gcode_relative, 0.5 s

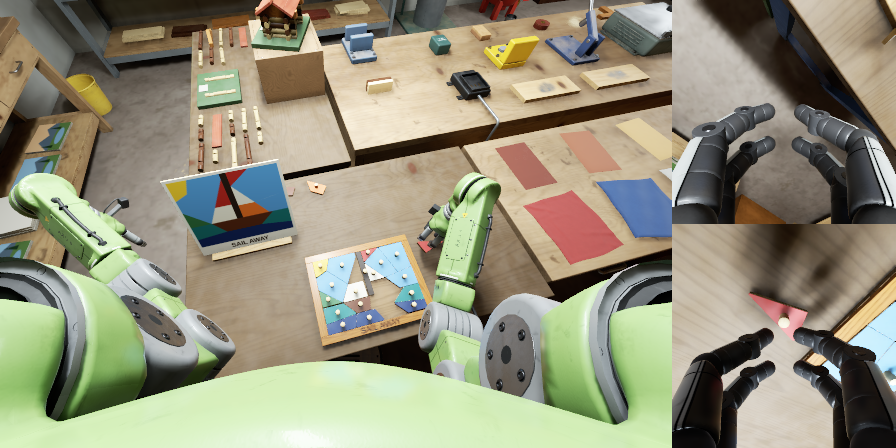R 443 -294 64, 6 8 -99, -80 61 0, 18, tips 18 -17 147, 18 17 147, -18 17 146, -18 -17 147. L 382 590 110, 0 0 -100, -49 -87 0, 17, tips 18 17 146, 18 -16 146, -18 -16 146, -18 16 146. Base. Head 0 62. Camera 98 1 786, 47 0 -88, 0 -100 0

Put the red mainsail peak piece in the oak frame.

T1 G91 G1 X-0.6 Y-0.6 Z-10.9 A0.0 B0.0 C0.0 S17.2
T2 G91 G1 X0.0 Y0.3 Z-0.2 A0.0 B0.0 C0.0 S17.3
